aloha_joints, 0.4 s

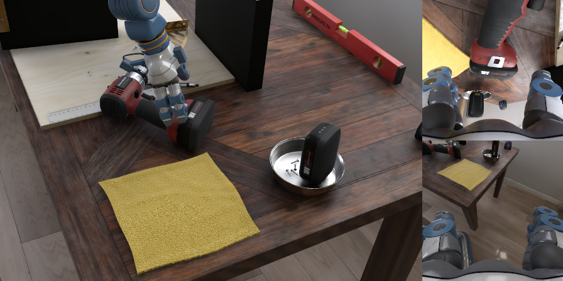R joints 2 21 -4 139 91 40 -77, 393 -34 947, 34 81 -49, 94 -33 10, 115, tips 0 -72 116, 15 70 117, -15 70 117. L joints 51 17 -9 107 20 24 -156, 314 585 879, 36 11 -93, -23 97 3, 115, tips 0 72 116, 15 -71 117, -15 -71 117. Torso joints 108. Camera 642 -267 1546, -21 72 -66, 95 32 4
[0.897, 0.292, -0.165, 1.868, 0.344, 0.424, -2.725, 1.00, 0.000, 0.072, 0.116, 0.015, -0.071, 0.117, -0.015, -0.071, 0.117, 0.041, 0.361, -0.065, 2.430, 1.588, 0.692, -1.349, 1.00, 0.000, -0.072, 0.116, 0.015, 0.070, 0.117, -0.015, 0.070, 0.117, 0.108]

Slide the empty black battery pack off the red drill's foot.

[0.919, 0.400, -0.133, 1.828, 0.372, 0.358, -2.738, 1.00, 0.000, 0.072, 0.116, 0.015, -0.071, 0.117, -0.015, -0.071, 0.117, 0.041, 0.361, -0.065, 2.430, 1.588, 0.692, -1.349, 1.00, 0.000, -0.072, 0.116, 0.015, 0.070, 0.117, -0.015, 0.070, 0.117, 0.108]
